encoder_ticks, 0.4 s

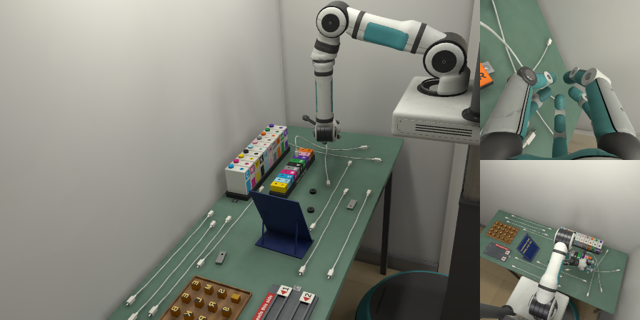R joints -4 65 115 77 -67 86, 501 -195 938, 26 -88 -40, -95 -31 7, 28, tips 0 -22 147, 21 -7 147, 13 18 147, -13 17 147, -21 -7 147. Torso joints 866. Base. Camera -80 1467 1775, 46 -75 -48, -87 -48 -10
2004,2793,3352,2929,1291,3023,28,0,-22,147,21,-7,147,13,18,147,-13,17,147,-21,-7,147,866,0,0,2048

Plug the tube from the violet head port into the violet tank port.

2009,2800,3304,3029,1290,3114,28,0,-22,147,21,-7,147,13,18,147,-13,17,147,-21,-7,147,866,0,0,2048
